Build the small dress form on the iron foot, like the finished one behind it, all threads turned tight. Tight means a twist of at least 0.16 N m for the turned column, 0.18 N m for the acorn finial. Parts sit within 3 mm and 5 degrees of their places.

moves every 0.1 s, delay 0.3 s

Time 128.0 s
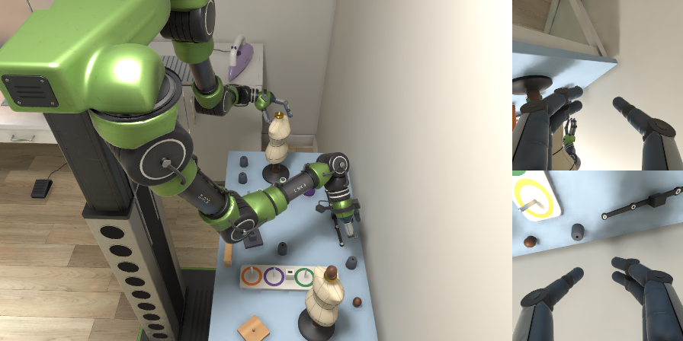C547 R578759429544590501511494599039t500471645i512528647m488528647e486700395 L531769569572549450569454556043t500531645i512471646m488471647e465703515

hold
hold
hold
R500504491501503501500t500499500i500501500m500501500
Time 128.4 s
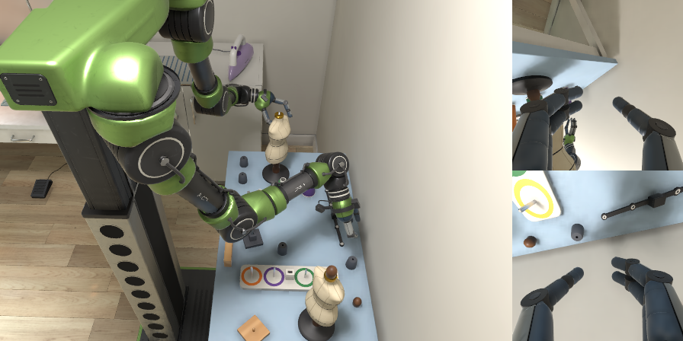C547 R578759429544590501512494599039t500471645i512528647m488528647e486700395 L531769568572549450570454555043t500531645i512471646m488471647e465703515

R501509480501506502500
R502516466501510505500
R502520454501513506500
R501522445501515508500
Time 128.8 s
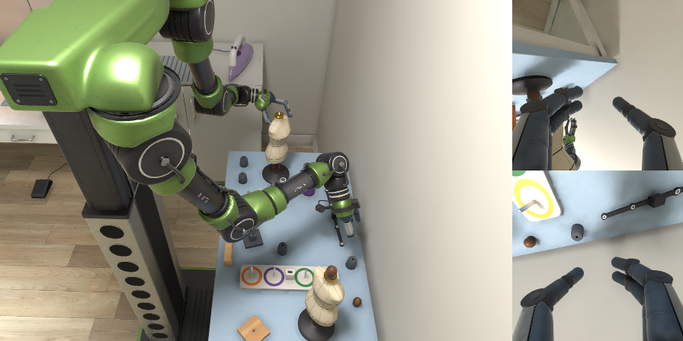C547 R578759429544590501512494599040t500471645i512528647m488528647e486700395 L531769569572549450570454556043t500531645i512471646m488471647e465703515

R500523439500516508500
R499525436500517508500 L499499499
R500527436500517507500
R501529440502517505500
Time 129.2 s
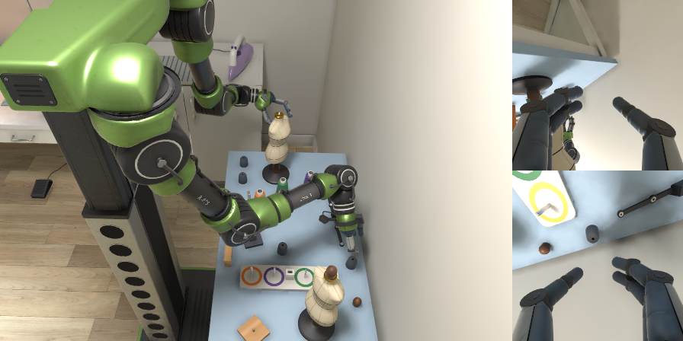C547 R579765417538592497524493597041t500470645i512529647m488529647e488700392 L531769568572549450570454556043t500531645i512471646m488471647e465703515

R502530445504516503500
R502527456506514502500
R502522467506511500500
R501515479505508500500
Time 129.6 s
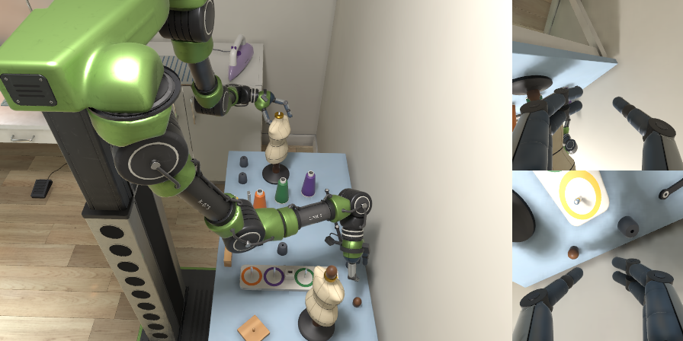C547 R580773397530595491542496591041t500470645i512529647m488529647e492700387 L531769569572549450570454556043t500531645i512471646m488471647e465703515

R501509488503505499500
hold
R500502497
hold
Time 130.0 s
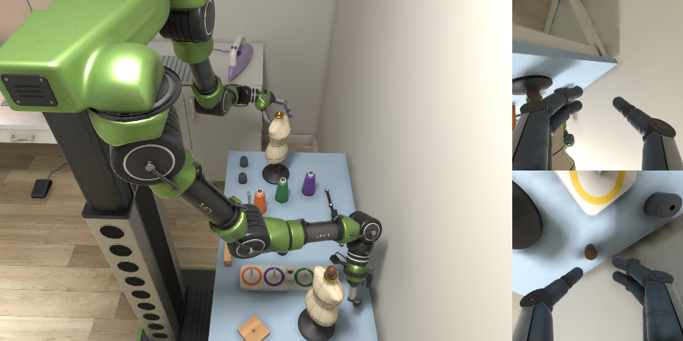C547 R581781386527596493554491584041t500470645i512529647m488529647e495699383 L531769568572549450570454556043t500531645i512471646m488471647e465703515

hold
R499499499
hold
R498500499
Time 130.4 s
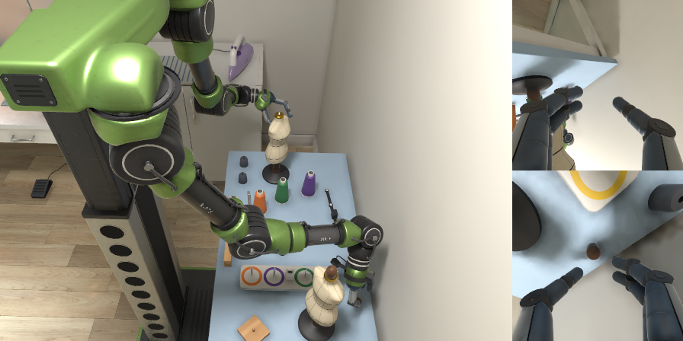C547 R581782384527596494555490583041t500470645i512529647m488529647e496699382 L531769569572549450570454556043t500531645i512471646m488471647e465703515

R497506499
R497514498
R497522498
R498528498
R498529499
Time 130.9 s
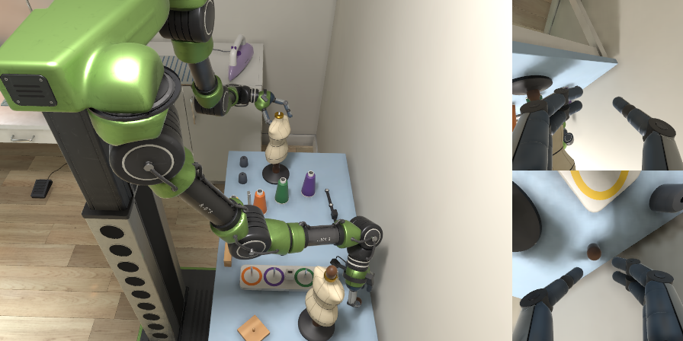C547 R581784384527596493555490583041t500470645i512529647m488529647e496699382 L531769568572549450570454556043t500531645i512471646m488471647e465703515

R498525499
R498516499
R498508499
hold
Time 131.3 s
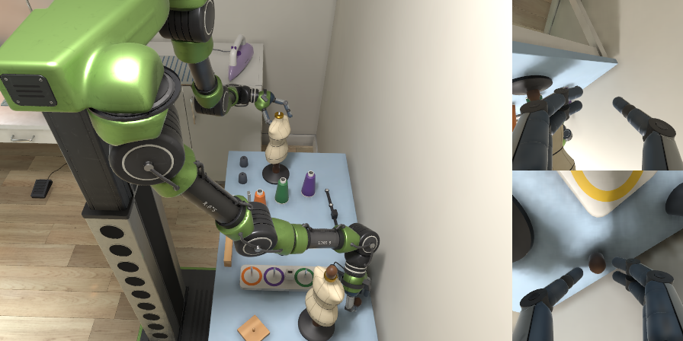C547 R580793384527596493556490583041t500470645i512529647m488529647e501696383 L531769568572549450570454556043t500531645i512471646m488471647e465703515

Rt500504500i500495500m500496500
Rt500511500i500488500m500488500
Rt500511500i500488500m500488500
Rt500503500i500499500m500499500
